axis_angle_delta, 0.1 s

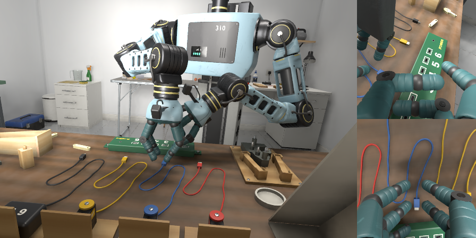R 521 46 777, 10 3 -99, 31 -95 0, 16, tips 19 -16 131, 19 16 131, -19 16 131, -19 -16 131. L 428 10 796, 45 -64 -62, -70 -69 21, 8, tips 19 45 131, 19 20 93, -19 -44 131, -19 -20 93. Base. Camera 935 287 1002, -86 -42 -27, -45 89 6

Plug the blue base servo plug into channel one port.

right position: 0.0 0.0 -0.4; gripper: 1.6; thumb: 0.0 0.0 0.0; index: 0.0 0.0 0.0; middle: 0.0 0.0 0.0; ring: 0.0 0.0 0.0
left position: 1.3 -0.8 -0.1; rotation: 0.01 0.02 1.00 13.5; gripper: 0.8; thumb: 0.0 0.0 0.0; index: 0.0 0.0 0.0; middle: 0.0 0.0 0.0; ring: 0.0 0.0 0.0
base: 0.0 0.0 0.0
